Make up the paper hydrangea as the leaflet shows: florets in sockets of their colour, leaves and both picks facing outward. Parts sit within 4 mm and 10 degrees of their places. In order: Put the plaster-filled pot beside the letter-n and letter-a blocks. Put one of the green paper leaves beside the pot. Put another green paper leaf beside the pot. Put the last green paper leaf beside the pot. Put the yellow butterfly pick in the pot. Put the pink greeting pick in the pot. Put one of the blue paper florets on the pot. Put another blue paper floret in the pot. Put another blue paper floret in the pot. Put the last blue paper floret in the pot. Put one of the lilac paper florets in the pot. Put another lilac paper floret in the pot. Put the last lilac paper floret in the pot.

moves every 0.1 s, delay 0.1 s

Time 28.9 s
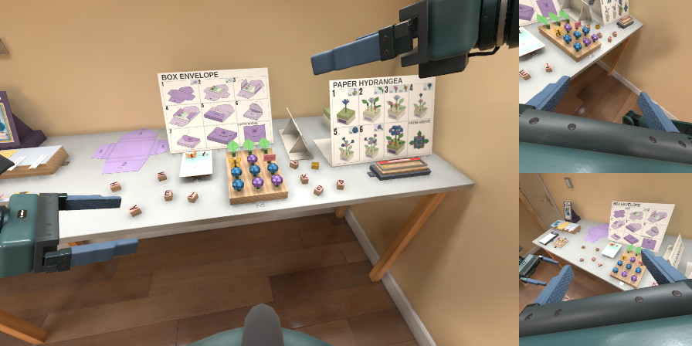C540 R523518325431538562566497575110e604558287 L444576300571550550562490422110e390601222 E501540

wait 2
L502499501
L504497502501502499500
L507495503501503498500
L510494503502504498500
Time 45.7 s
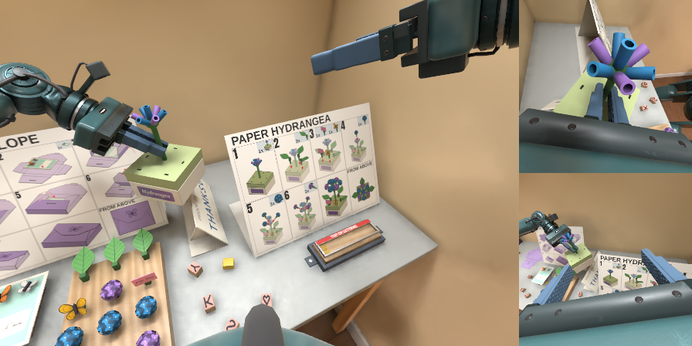C540 R523518325431538562566497575110e604558287 L450567336580559508510500400010e372536264 E501540

R500487499e500487500 L499484499e499486499
R501479499e500480500 L500475499e499479499
R501474499e499476501 L500471499e500477499
R500473499e499474502 L500469499e500477499
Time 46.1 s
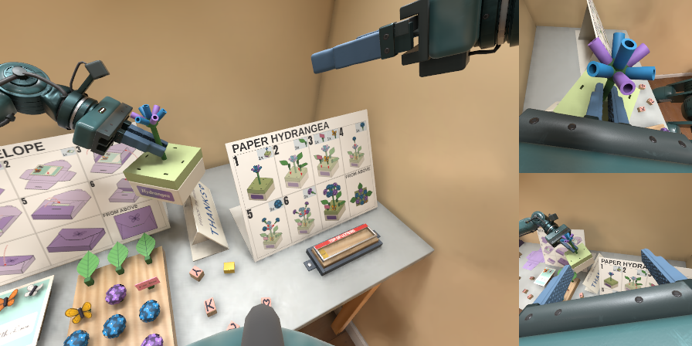C540 R523517325431538562566497575110e604559287 L450566336580559508510500400010e372537264 E501540

R500476499e500477501 L500473499e500478499
R500480498e500481500 L500478499e500480499
R501483499e501483499 L500481499e499482499
R500488499e502487497 L499484499e499484499
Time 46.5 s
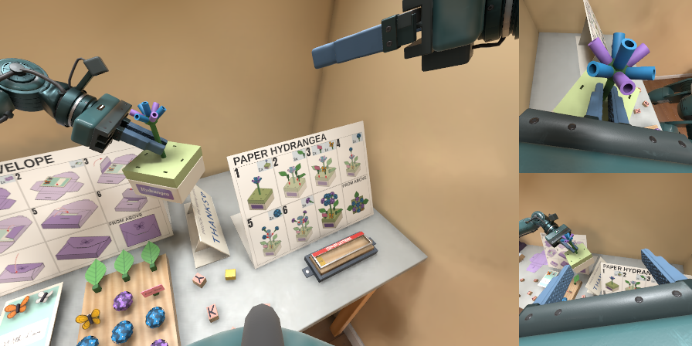C540 R523516325431538562566497575110e603558288 L450565336580559508510500400010e372537264 E501540

L499492499
hold
hold
hold
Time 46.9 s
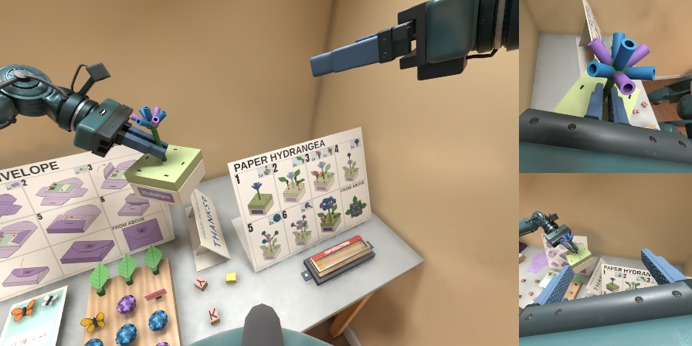C540 R523518325431538562566497575110e604558287 L450567336580559508510500400010e372536264 E501540

hold
R501499499 B500501502
B500504510
B501510522
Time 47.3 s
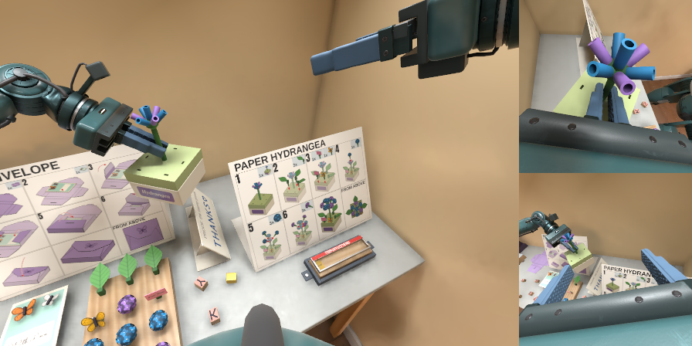C540 R523518325431538562566497575110e604558287 L450567336580559508510500400010e372536264 E501540

B503516536
B504521548
B504526558
B504529565
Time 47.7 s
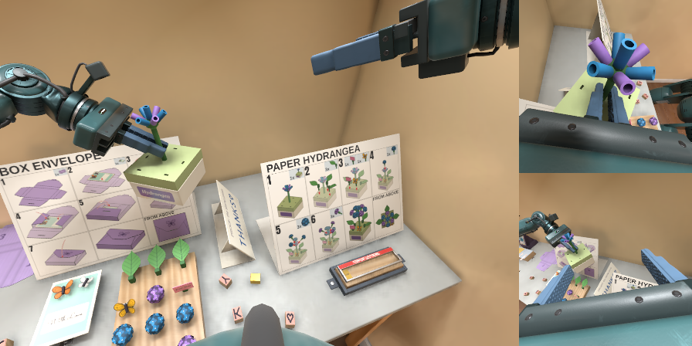C540 R523518325431538562566497575110e607558284 L450567336580559508510500400010e374536266 E501540

B504531571
B504533575
B503533576
B503532574
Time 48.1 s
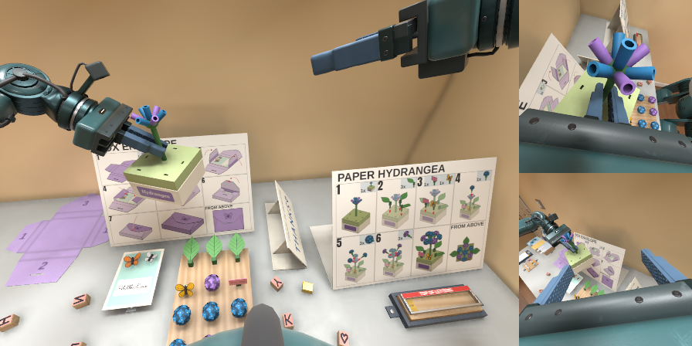C540 R523518325431538562566497575110e608558284 L450567336580559508510500400010e375536267 E501540

B504530570
B504527563
B503523553
B503519543
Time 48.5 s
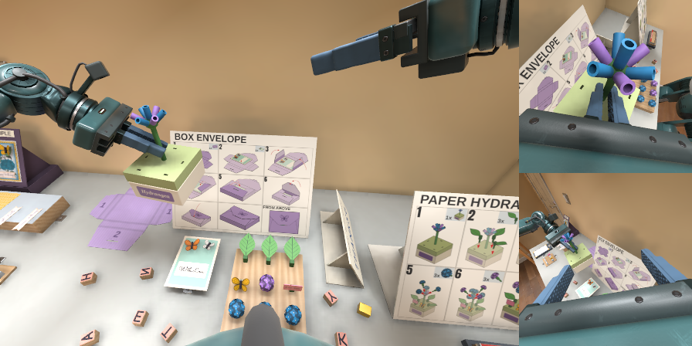C540 R523518325431538562566497575110e607558284 L450567336580559508510500400010e375536266 E501540

B502513531
B501508518
hold
hold
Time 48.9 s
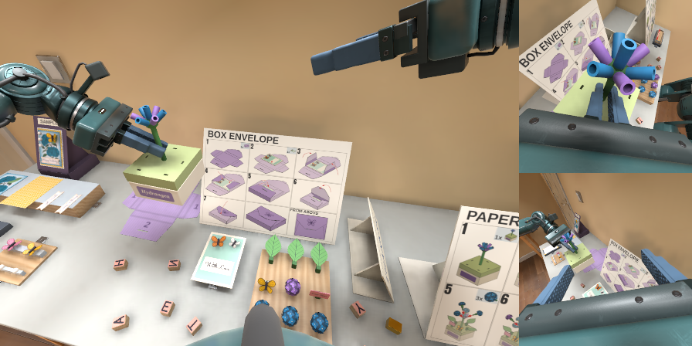C540 R523518325431538562566497575110e605558287 L450567336580559508510500400010e373536264 E501540

hold
hold
hold
hold
